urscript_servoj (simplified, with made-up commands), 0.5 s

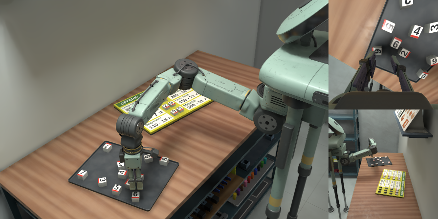R joints -10 107 -91 95 106 -88 64, 498 451 81, 0 -1 -100, 65 -76 0, 40. Torso joints 613. Base. Camera -209 1060 1025, 55 -61 -57, -75 -65 -4
servoj([-0.1778, 1.8590, -1.5908, 1.6659, 1.8581, -1.5300, 1.1253])
rq_move(171)
set_torso([0.613])
set_base([0.000, 0.000, 0.0000])

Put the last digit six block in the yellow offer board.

servoj([-0.2363, 1.8308, -1.6326, 1.6287, 1.8283, -1.4932, 1.1583])
set_torso([0.612])
set_base([0.000, 0.000, -0.0001])
